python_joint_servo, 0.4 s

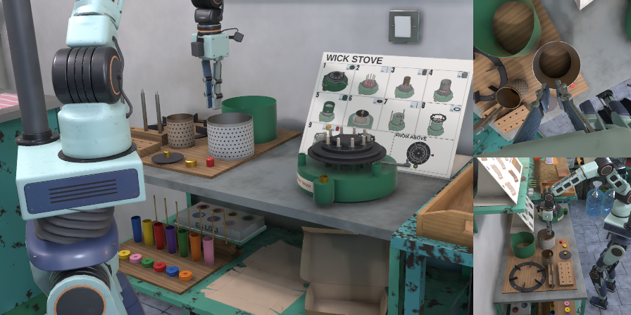R joints -67 39 -25 86 18 59 20, 380 429 1024, 0 0 -100, 31 -95 0, 17. Torso joints 427. Base. Camera -43 -1182 1408, 27 91 -31, 95 -30 -5
arm.servo_j([-1.176, 0.686, -0.429, 1.508, 0.314, 1.022, 0.350])
arm.gripper.move(0.017)
torso.move(0.427)
base.move(0.000, 0.000, 0.000)

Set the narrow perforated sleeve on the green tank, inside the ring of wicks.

arm.servo_j([-1.257, 0.812, -0.374, 1.306, 0.310, 1.085, 0.460])
